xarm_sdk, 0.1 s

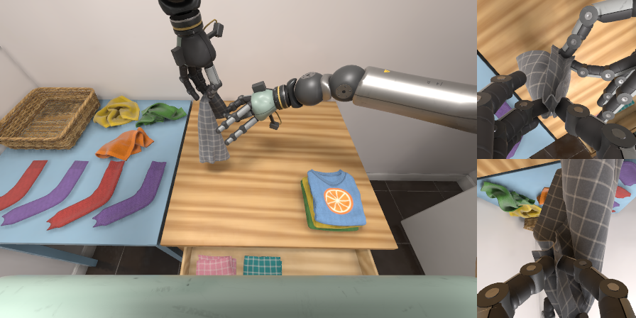R 577 30 1053, 16 88 -44, -98 18 1, 0, tips 0 -11 145, 23 102 130, 0 8 147, -23 101 130. L 564 79 1130, 0 -13 -99, -63 -77 10, 1, tips 0 7 143, 23 -39 153, 0 -12 145, -23 -25 147. Base. Head 0 54. Camera 128 -1 1444, 58 0 -82, 0 -100 0
right.set_servo_cartesian([576.6, 29.6, 1053.2, 178.9, 63.8, -101.4])
right.set_gripper_position(2)
right.move_thumb(0.0, -10.5, 145.0)
right.move_index(23.0, 102.0, 129.8)
right.move_middle(0.0, 7.5, 147.0)
right.move_ring(-23.0, 101.2, 130.5)
left.set_servo_cartesian([563.8, 79.0, 1129.5, 174.2, -4.7, -38.9])
left.set_gripper_position(6)
left.move_thumb(0.0, 6.5, 143.2)
left.move_index(23.0, -39.1, 152.8)
left.move_middle(0.0, -12.1, 145.3)
left.move_ring(-23.0, -25.1, 146.7)
base.move(0.0, 0.0, 0.0)
head.move(0.1, 54.4)

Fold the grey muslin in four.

right.set_servo_cartesian([576.7, 29.8, 1053.1, 178.9, 63.8, -101.4])
right.move_thumb(0.0, -5.5, 145.1)
right.move_index(23.0, 102.7, 129.7)
right.move_middle(0.0, 1.5, 147.0)
right.move_ring(-23.0, 102.8, 129.0)
left.set_gripper_position(1)
left.move_thumb(0.0, 2.0, 140.9)
left.move_index(23.0, -39.3, 152.8)
left.move_middle(0.0, -5.9, 143.1)
left.move_ring(-23.0, -24.7, 146.7)
base.move(-0.1, 0.0, 0.0)
